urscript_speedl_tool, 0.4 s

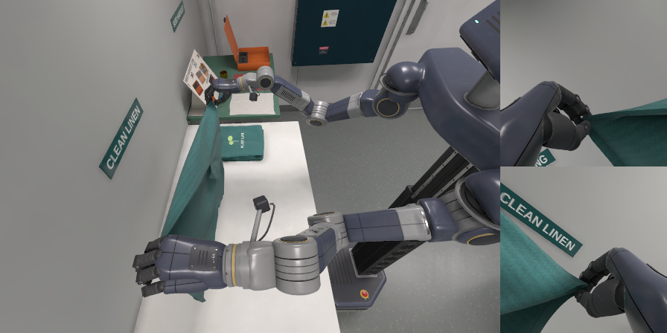R -183 549 774, -62 79 0, -79 -62 0, 0, tips 17 45 122, 20 61 126, 4 59 125, -13 53 122, -28 55 109. L -181 398 112, -76 65 0, 65 76 -1, 0, tips 15 -48 121, 23 -58 125, 4 -57 124, -13 -52 122, -28 -54 110. Base. Camera 1030, -4 78 62, 100 5 0

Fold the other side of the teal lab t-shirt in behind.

speedl(in_tool([-0.007, 0.123, 0.115, -0.03, 0.00, -0.01]), a=5) # right
rq_move(255) # right
set_thumb([0.000, 0.000, 0.000]) # right
set_index([0.000, 0.000, 0.000]) # right
set_middle([0.000, 0.000, 0.000]) # right
set_ring([0.000, 0.000, 0.000]) # right
set_little([0.000, 0.000, 0.000]) # right
speedl(in_tool([0.007, -0.100, 0.134, 0.01, -0.01, 0.00]), a=5) # left
rq_move(254) # left
set_thumb([0.000, 0.000, 0.000]) # left
set_index([0.000, 0.000, 0.000]) # left
set_middle([0.000, 0.000, 0.000]) # left
set_ring([0.000, 0.000, 0.000]) # left
set_little([0.000, 0.000, 0.000]) # left
set_base([0.000, 0.000, 0.000])
